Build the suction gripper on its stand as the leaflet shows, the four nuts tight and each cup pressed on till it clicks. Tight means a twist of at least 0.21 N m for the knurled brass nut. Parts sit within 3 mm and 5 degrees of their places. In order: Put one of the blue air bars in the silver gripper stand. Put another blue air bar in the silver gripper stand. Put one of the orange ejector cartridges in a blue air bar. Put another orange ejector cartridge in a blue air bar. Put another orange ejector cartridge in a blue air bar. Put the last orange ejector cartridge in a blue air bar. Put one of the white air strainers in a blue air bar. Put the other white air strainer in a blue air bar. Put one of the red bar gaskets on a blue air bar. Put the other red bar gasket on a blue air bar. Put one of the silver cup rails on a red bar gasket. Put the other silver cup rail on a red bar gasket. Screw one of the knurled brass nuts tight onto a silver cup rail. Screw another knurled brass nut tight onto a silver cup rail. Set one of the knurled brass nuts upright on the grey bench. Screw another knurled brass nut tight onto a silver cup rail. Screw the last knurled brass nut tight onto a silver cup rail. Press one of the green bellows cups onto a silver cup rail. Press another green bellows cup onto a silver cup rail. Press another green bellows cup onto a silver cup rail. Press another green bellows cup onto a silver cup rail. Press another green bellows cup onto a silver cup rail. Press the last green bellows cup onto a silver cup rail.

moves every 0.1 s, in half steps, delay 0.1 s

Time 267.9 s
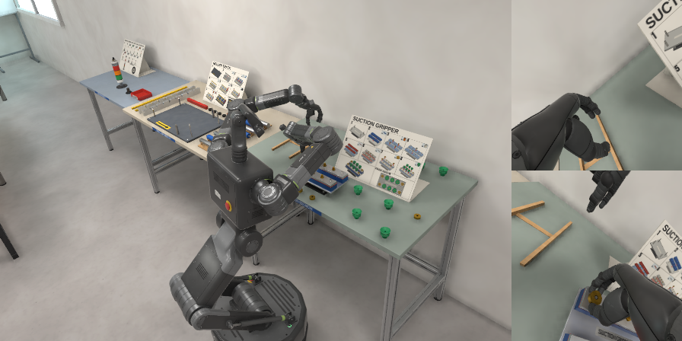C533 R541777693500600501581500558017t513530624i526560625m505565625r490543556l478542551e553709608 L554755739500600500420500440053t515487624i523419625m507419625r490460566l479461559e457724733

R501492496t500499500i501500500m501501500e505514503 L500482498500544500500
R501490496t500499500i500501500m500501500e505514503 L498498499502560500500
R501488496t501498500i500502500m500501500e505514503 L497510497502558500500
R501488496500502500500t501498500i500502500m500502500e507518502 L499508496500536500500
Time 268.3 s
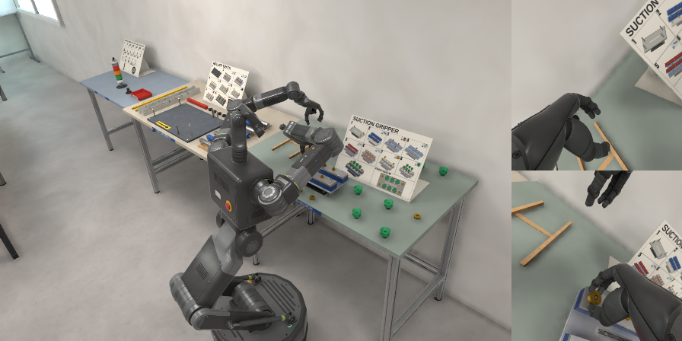C533 R541777693500600500582500558022t512528624i527562626m505567626r490543556l478542551e554711608 L554753739500600500407500464053t515487624i523419625m507419625r490460566l479461559e455725733

R500488498t501493500i500508499m501507500r500498502l500499502e504512501 L500500498
R500482498t502489500i499514499m501512500r500499504e502508501
R497468497i497514499m501510499r500498507l501498506e504508499
R499446496i497508500m500504499l501499503e506510499
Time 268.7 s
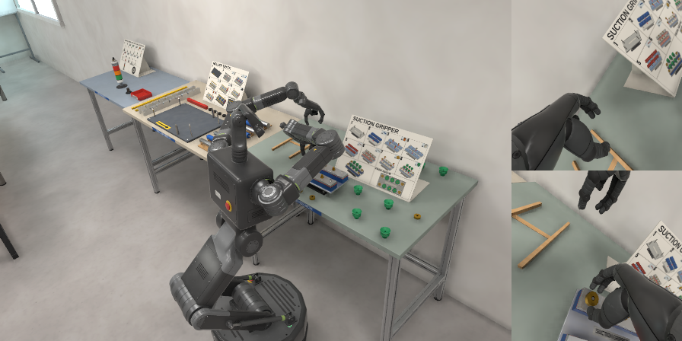C533 R541775693500600500582500557035t513522624i527570625m506573626r490542557l478541552e555713607 L554754739500600500402500480053t515487624i523419625m507419625r490460566l479461559e455727734

R511436485i498501500e512500483 L499498496
R539434458m500499500r500500502l501499503e526484453
R566452431500498500500r500500502e541482422
R583482410e552498401
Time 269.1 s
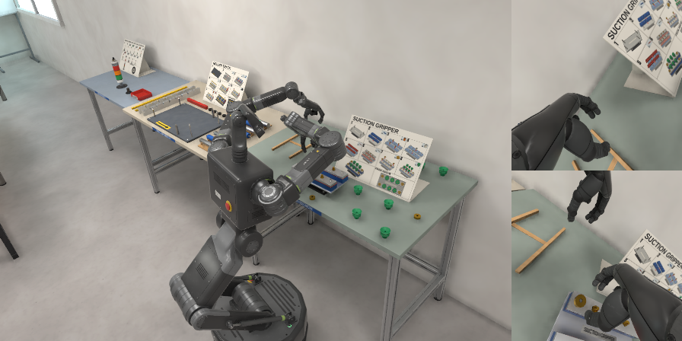C533 R544763690500600500582500557047t514516624i524578625m506578625r490541563l479540556e559712603 L554754739500600500402500480053t515487624i523419625m507419625r490460566l479461559e455727734

R588512403500496500500r500500502l500500502e553516395
R591528400e550530389
R592526402500498500500e540530385
R587530401498498500500e529530388
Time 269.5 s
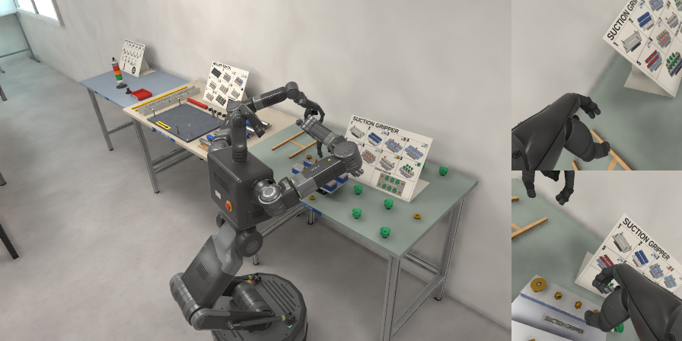C533 R563763671500600501581499559047t514516624i524577625m506577625r490541565l479539559e569714580 L554754739500600500402500480053t515487624i523419625m507419625r490460566l479461559e455727734

R590526402498496500500e519530389
R590528402e511534390
R591528400500498500500e503536390
R591528400500498500500e494532399
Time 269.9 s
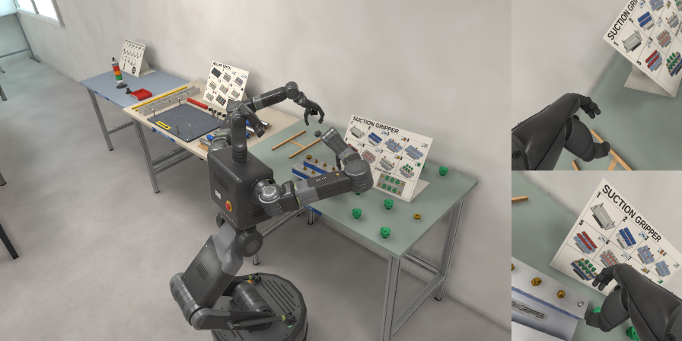C533 R582769651500600500580500560047t514516624i524577625m506577625r490541566l479539560e574721557 L554754739500600500402500480053t515487624i523419625m507419625r490460566l479461559e454727734

R592526402500496500500e487530404
R590528402e483530413
R592528402500498500500e481532422
R590528402500498500500e480528435
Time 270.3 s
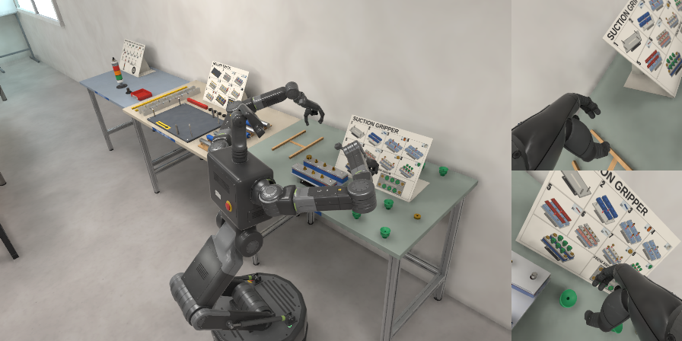C533 R601776631500600500578500562047t514516624i524577625m506577625r490541566l479539560e572727536 L554754739500600500402500480053t515487624i523419625m507419625r490460566l479461559e454727734

R592526402500498500500e477522440
R592524402500496498500e481520453
R590528402e483518463
R588528405
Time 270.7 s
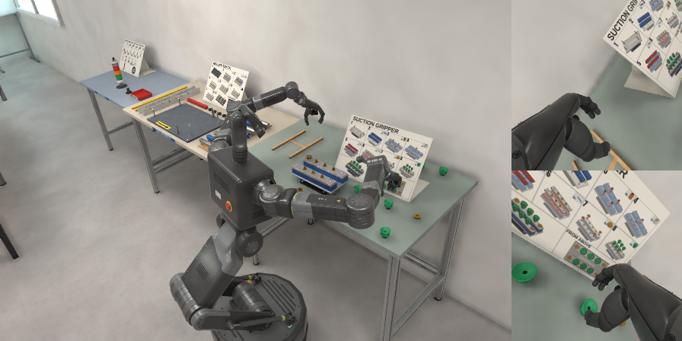C533 R620782611499600500577501564047t514516624i524577625m506577625r490541566l479539560e567732524 L554754738500600500402500480053t515487624i523419625m507419625r490460566l479461559e455727734

R583524410500498500500
R574524421
R559522437
R539522456
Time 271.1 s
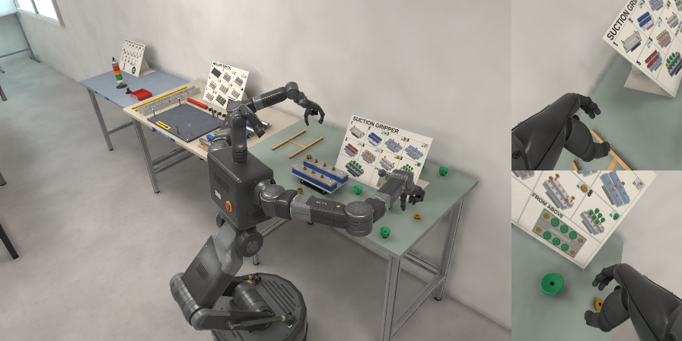C533 R638788592499600500576501565047t514516624i524577625m506577625r490541566l479539560e566736520 L554754738500600500402500480053t515487624i523419625m507419625r490460566l479461559e455727734

R522520472
R510510489500500498500
hold
hold
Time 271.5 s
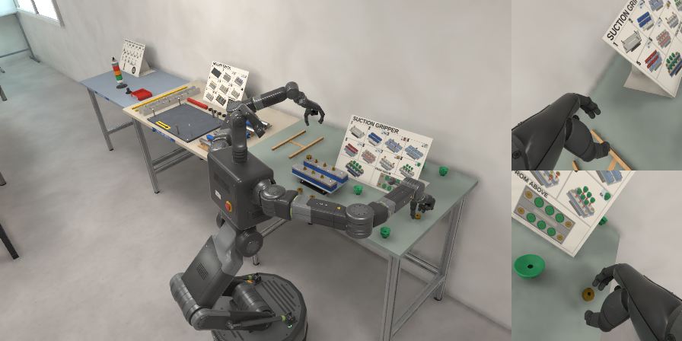C533 R644792585499600500576501565047t514516624i524577625m506577625r490541566l479539560e566739520 L554754738500600500402500480053t515487624i523419625m507419625r490460566l479461559e455727734

hold
hold
hold
R496498501 L496500501
R495498503
